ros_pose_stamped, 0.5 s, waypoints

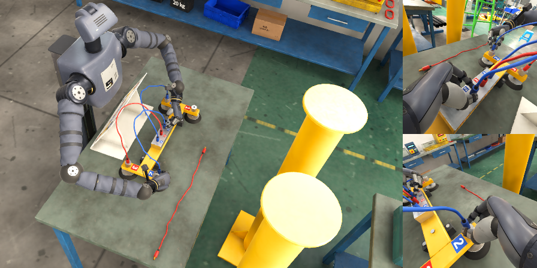R 478 -208 931, -45 61 -66, 81 58 -2, 3, tips 16 33 124, 16 58 125, 7 45 63, -10 43 56, -22 42 51. L 386 73 943, -36 -65 -67, -87 49 0, 3, tips 16 -34 124, 20 -58 125, 7 -45 63, -10 -43 56, -22 -41 51. Base. Camera 862 -1107 2478, -14 61 -78, 93 35 11
right_pose: {position: {x: 0.4783, y: -0.2080, z: 0.9311}, orientation: {x: -0.419, y: -0.808, z: -0.182, w: 0.372}}
right_gripper: {position: 0.0033}
right_thumb: {thumb_x: 0.0162, thumb_y: 0.0333, thumb_z: 0.1242}
right_index: {index_x: 0.0157, index_y: 0.0578, index_z: 0.1254}
right_middle: {middle_x: 0.0068, middle_y: 0.0454, middle_z: 0.0627}
right_ring: {ring_x: -0.0103, ring_y: 0.0427, ring_z: 0.0557}
right_little: {little_x: -0.0218, little_y: 0.0418, little_z: 0.0506}
left_pose: {position: {x: 0.3857, y: 0.0731, z: 0.9426}, orientation: {x: 0.461, y: -0.788, z: 0.206, w: 0.352}}
left_gripper: {position: 0.0028}
left_thumb: {thumb_x: 0.0162, thumb_y: -0.0336, thumb_z: 0.1244}
left_index: {index_x: 0.0195, index_y: -0.0580, index_z: 0.1252}
left_middle: {middle_x: 0.0065, middle_y: -0.0447, middle_z: 0.0629}
left_ring: {ring_x: -0.0100, ring_y: -0.0428, ring_z: 0.0560}
left_little: {little_x: -0.0218, little_y: -0.0414, little_z: 0.0511}
base: {forward: 0.0000, left: 0.0000, turn_left: 0.000}

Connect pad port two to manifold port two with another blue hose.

right_pose: {position: {x: 0.4771, y: -0.2084, z: 0.9314}, orientation: {x: -0.427, y: -0.820, z: -0.166, w: 0.344}}
right_gripper: {position: 0.0067}
right_thumb: {thumb_x: 0.0161, thumb_y: 0.0306, thumb_z: 0.1243}
right_index: {index_x: 0.0157, index_y: 0.0607, index_z: 0.1258}
right_middle: {middle_x: 0.0067, middle_y: 0.0446, middle_z: 0.0634}
right_ring: {ring_x: -0.0105, ring_y: 0.0430, ring_z: 0.0555}
right_little: {little_x: -0.0214, little_y: 0.0418, little_z: 0.0506}
left_pose: {position: {x: 0.3846, y: 0.0716, z: 0.9422}, orientation: {x: 0.467, y: -0.799, z: 0.191, w: 0.327}}
left_gripper: {position: 0.0068}
left_thumb: {thumb_x: 0.0159, thumb_y: -0.0300, thumb_z: 0.1246}
left_index: {index_x: 0.0194, index_y: -0.0609, index_z: 0.1253}
left_middle: {middle_x: 0.0065, middle_y: -0.0445, middle_z: 0.0635}
left_ring: {ring_x: -0.0106, ring_y: -0.0422, ring_z: 0.0555}
left_little: {little_x: -0.0211, little_y: -0.0406, little_z: 0.0517}
base: {forward: 0.0001, left: 0.0000, turn_left: 0.001}
